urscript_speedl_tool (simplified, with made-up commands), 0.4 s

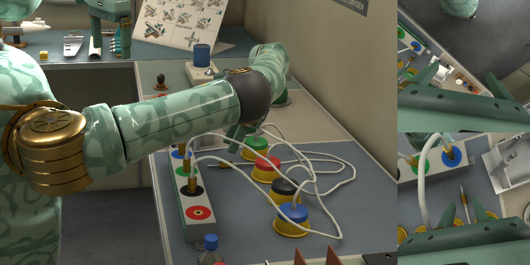R 83 527 1079, -36 93 -6, -15 0 99, 39. L -202 341 1206, 0 100 0, -67 0 74, 110. Base. Camera 590, 1 42 91, 100 -2 0

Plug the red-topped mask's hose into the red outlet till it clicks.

right: speedl(in_tool([0.000, -0.009, 0.003, 0.00, 0.01, -0.01]), a=5)
right: rq_move(164)
left: speedl(in_tool([0.000, 0.000, 0.000, 0.00, 0.00, 0.00]), a=5)
left: rq_move(0)
set_base([0.000, 0.000, 0.000])
